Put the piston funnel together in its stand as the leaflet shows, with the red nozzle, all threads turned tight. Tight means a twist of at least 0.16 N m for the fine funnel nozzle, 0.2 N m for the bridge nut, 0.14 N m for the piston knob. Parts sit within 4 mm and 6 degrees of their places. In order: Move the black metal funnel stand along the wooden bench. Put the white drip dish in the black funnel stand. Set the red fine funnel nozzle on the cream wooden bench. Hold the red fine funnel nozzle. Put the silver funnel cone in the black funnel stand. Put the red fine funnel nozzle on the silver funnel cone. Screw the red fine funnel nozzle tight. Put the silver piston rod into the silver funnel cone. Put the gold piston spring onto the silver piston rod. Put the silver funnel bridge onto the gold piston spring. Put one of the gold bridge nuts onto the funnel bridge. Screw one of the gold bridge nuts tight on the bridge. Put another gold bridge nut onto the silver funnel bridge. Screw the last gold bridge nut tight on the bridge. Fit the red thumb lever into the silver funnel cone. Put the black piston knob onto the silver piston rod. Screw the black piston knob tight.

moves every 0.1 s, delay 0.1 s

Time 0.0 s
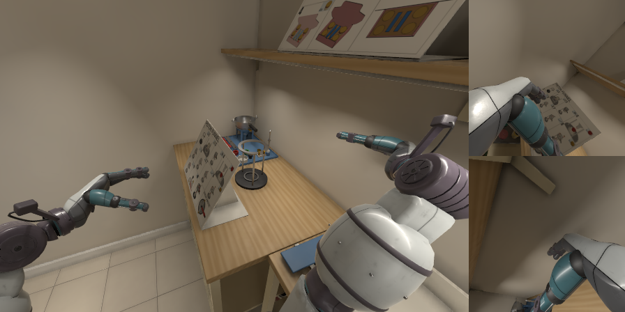C532 R590561367465511593591528531119t521486652i530630654m506630655e524641276 L434591351590524536535510407119t521513652i530370654m506370654e381649213

hold
B500502499
B500506498
B499513496
B499520493
B499526491
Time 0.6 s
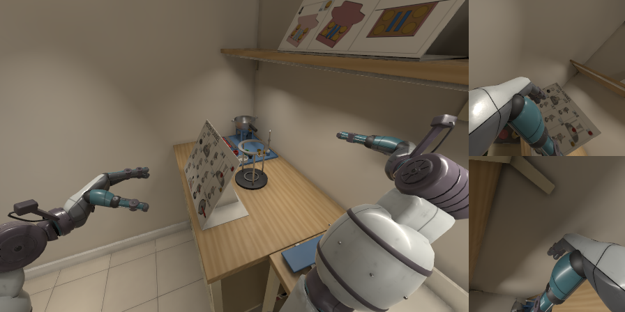C532 R590562367464511593591529531119t521486652i530630654m506630655e524641276 L433591351590524536535510407119t521513652i530370654m506370654e381649213

B499530490
B499534489
B499536487
B499537487
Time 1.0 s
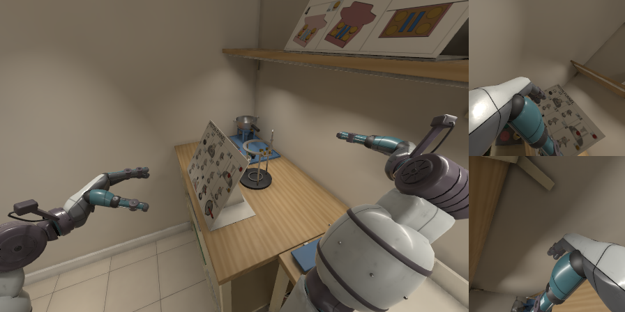C532 R590561367464511593591528531119t521486652i530630654m506630655e524641276 L434591351590524536535510407119t521513652i530370654m506370654e381649213

B498537487
B498535488
B499533489
B499529490
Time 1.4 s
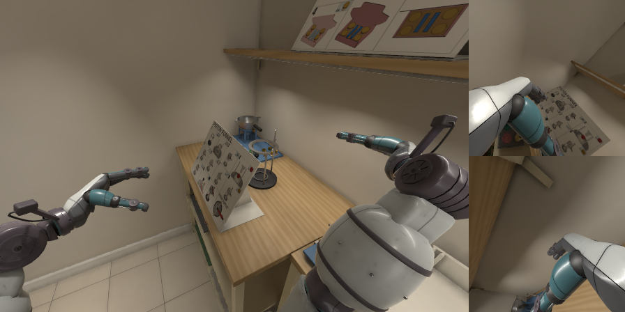C532 R590561367464511593591528531119t521486652i530630654m506630655e525641276 L434591351590524536535510407119t521513652i530370654m506370654e382649213

B499524491
B499518493
B500511496
hold
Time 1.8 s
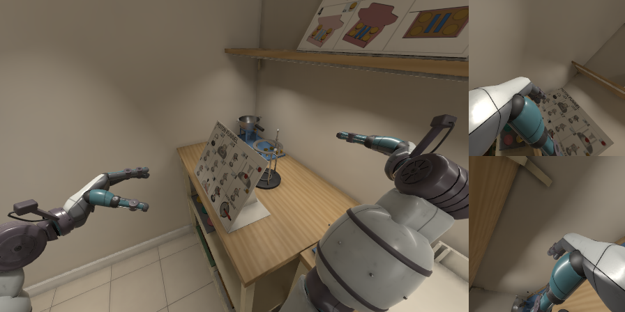C532 R591561367465511593591528531119t521486652i530630654m506630655e525641276 L434591351590524536535510407119t521513652i530370654m506370654e382649213

hold
hold
hold
hold
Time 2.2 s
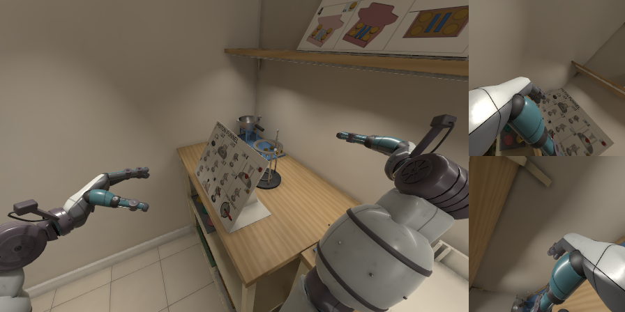C532 R590561367465511593591528531119t521486652i530630654m506630655e524641276 L434591351590524536534510407119t521513652i530370654m506370654e381649213

hold
hold
hold
R500499500 L500499500
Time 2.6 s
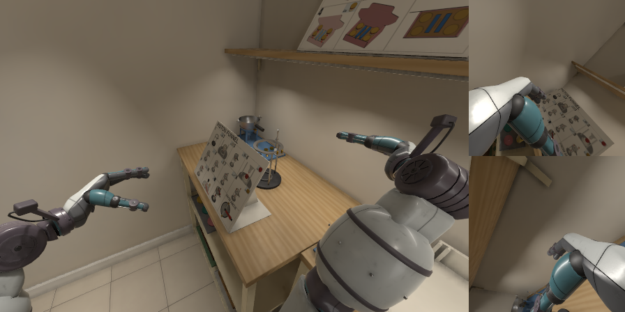C532 R590561367465511593591528531119t521486652i530630654m506630655e525641276 L434591351590524536535510407119t521513652i530370654m506370654e382649213

R500492499e495491502 L500493500e493491499
R500482499501500500500e489478503 L500483500501500500500e487478497
R500471499e486466502 L500473500e485468497
R499468499501500500500e486461501 L499469499501500500500e486465497
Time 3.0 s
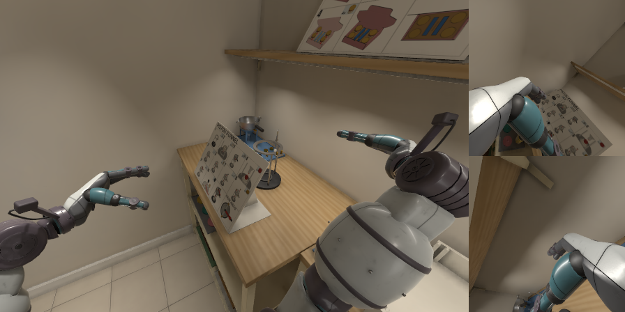C532 R591560368464511593591528532119t521486652i530630654m506630655e523639278 L434589352590524536534511407119t521513652i530370654m506370654e379647214

R500466498e487460501 L500467499501500500500e487466499
R500472499e488464498 L500473500e491469498
R500476500e489467494 L500477500e495472497
R500481500e489469489 L500481500e496473496
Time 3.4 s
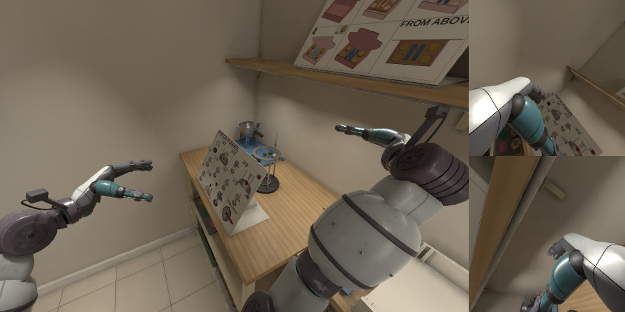C532 R591558373464509593591528532119t521486652i530630654m506630655e519635285 L434588358590523536534512407119t521513652i530370654m506370654e375645220

R500484500e491471486 L500483500e496473495
R501492501499500500500e493476481 L500491500499500500500e497475492
R500504503498500500500e496488483 L500502500498500500500e496483492
R500509502 L500506500498500501500e496492495
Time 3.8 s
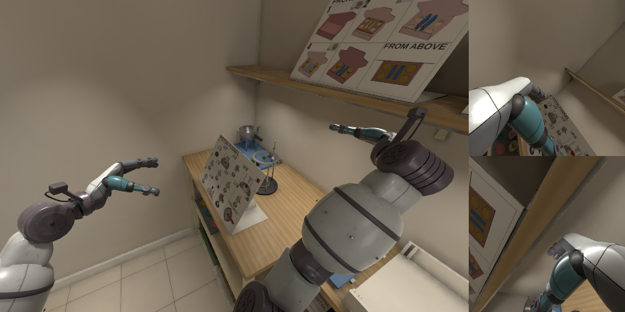C532 R592563383464510593591528532119t521486652i530630654m506630655e516635289 L436593367590523536534512407119t521513652i530370654m506370654e374646227

Le497499499
hold
hold
L500499500
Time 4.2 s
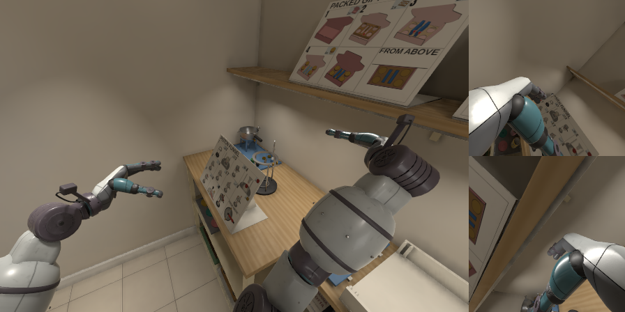C532 R592567385464511593591528532119t521486652i530630654m506630655e516636288 L436596369590524536534510407119t521514652i530370654m506370654e373645228

B500501499
B501503498
B503506496
R499499501 B505509493
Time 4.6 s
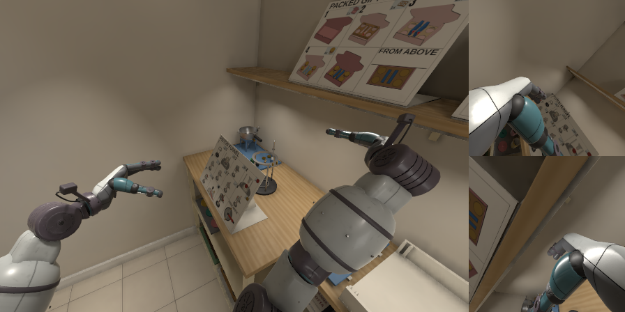C532 R592567385464511593591528532119t521486652i530630654m506630655e515636288 L436596369590524536534510407119t521514652i530370654m506370654e373646228

B506512491
B507514489
B509517487
B510519485
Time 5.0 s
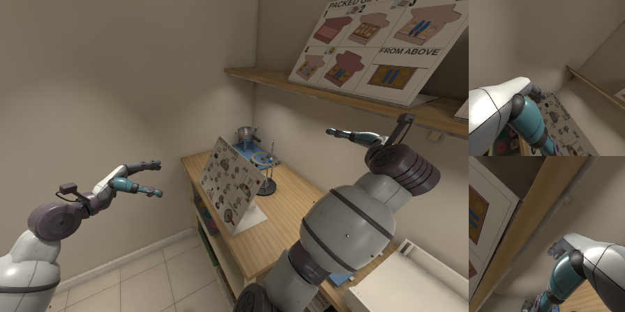C532 R592567385464511593591528532119t521486652i530630654m506630655e516636288 L436596369590524536534510407119t521514652i530370654m506370654e373645228

B511522483
B512524481
B514526479
B515528477
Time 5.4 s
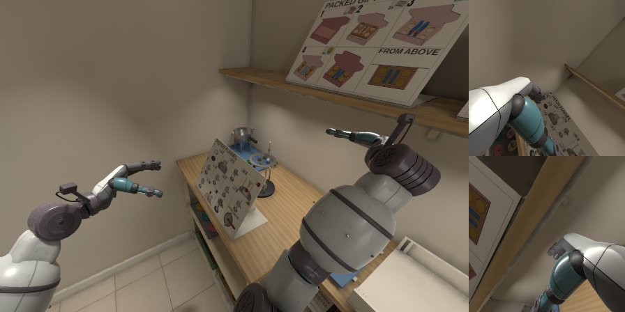C532 R592567385464511593591528532119t521486652i530630654m506630655e516636288 L436596369590524536534510407119t521514652i530370654m506370654e373645228

B516531476
B516533475
B517534474
B518535472
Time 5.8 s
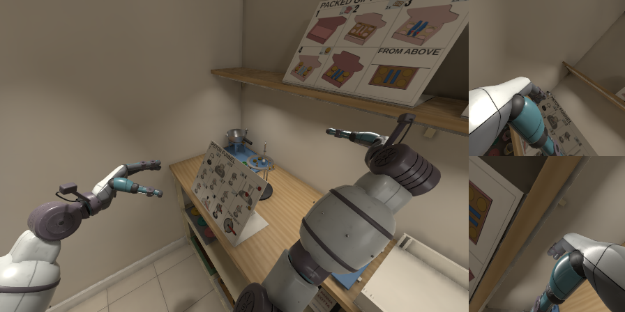C532 R592567385464511593591528532119t521486652i530630654m506630655e516636288 L436596369590524536534510407119t521514652i530370654m506370654e373645228

B520537471
B520538470
B521539469
B521540468
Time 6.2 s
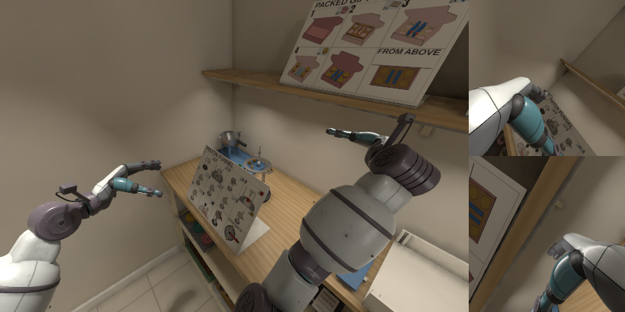C532 R592567385464511593591528532119t521486652i530630654m506630655e516636289 L436596369590524536534510407119t521514652i530370654m506370654e373645228

B522541468
B522542467
B522542467
B522542467
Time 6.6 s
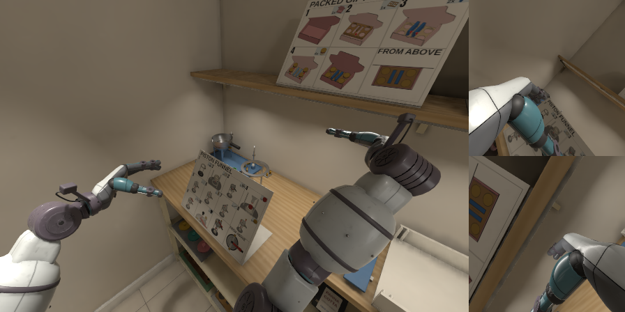C532 R592566385464511593591528532119t521486652i530630654m506630655e516636289 L436596369590524536534510407119t521514652i530370654m506370654e373645228

B522542467
B522542467
B522541467
B521541468
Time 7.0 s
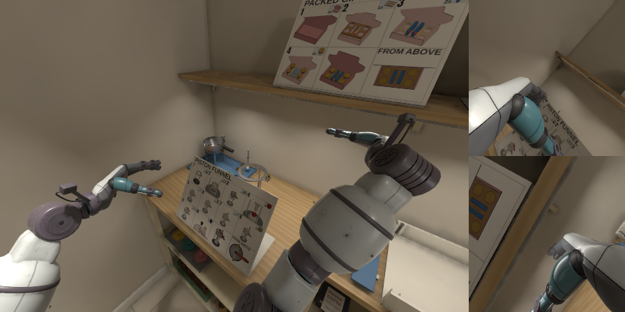C532 R592567385464511593591528532119t521486652i530630654m506630655e516636288 L436596369590524536534510407119t521513652i530370654m506370654e373645228

B521540468
B521540469
B520538470
B519537471
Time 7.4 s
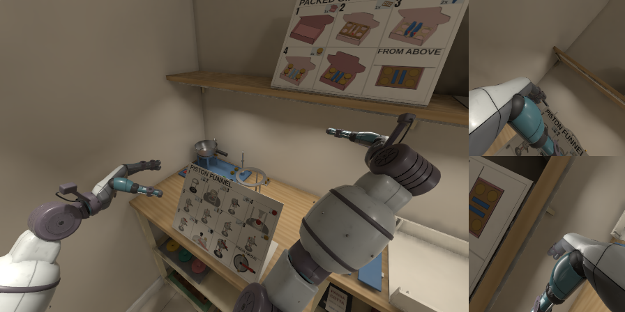C532 R592566385464511593591528532119t521486652i530630654m506630655e516636289 L436596369590524536534510407119t521514652i530370654m506370654e373645228

B518536472
B518534473
B517532475
B516530476
